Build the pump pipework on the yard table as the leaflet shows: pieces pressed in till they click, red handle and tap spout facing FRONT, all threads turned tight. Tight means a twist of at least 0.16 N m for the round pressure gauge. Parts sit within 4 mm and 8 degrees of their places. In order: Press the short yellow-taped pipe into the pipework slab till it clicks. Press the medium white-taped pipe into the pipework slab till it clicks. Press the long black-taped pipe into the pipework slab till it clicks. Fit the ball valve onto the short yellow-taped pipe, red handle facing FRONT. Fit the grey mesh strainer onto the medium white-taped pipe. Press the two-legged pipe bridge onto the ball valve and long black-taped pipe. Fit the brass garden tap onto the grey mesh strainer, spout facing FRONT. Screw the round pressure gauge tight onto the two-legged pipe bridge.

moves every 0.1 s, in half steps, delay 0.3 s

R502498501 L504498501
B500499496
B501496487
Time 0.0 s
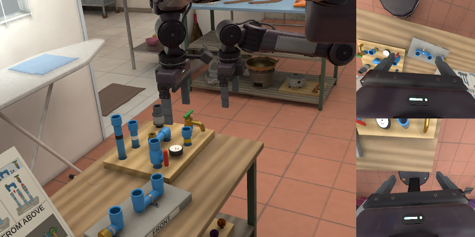C527 R532645563500600500537500593110e619613573 L491621497500600500463500407110e511525432

R503500503 B502491475
B502486462
B502483450
B503480441
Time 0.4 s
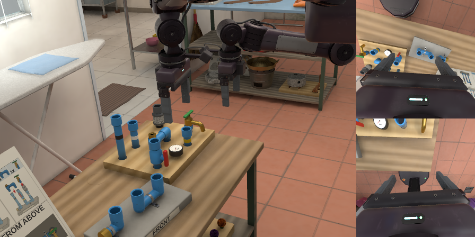C527 R534644567500600500541499591110e621613575 L491621502500600501459501409110e508525438

B504477434
B503475429
B503474426
B503474425
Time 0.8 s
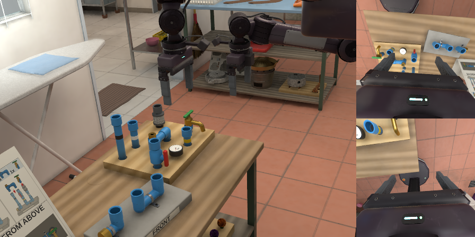C527 R547645589500600500556500583110e634613581 L493621533500600500444500417110e499524466

B503475426
B503476430
B503478437
B503481445
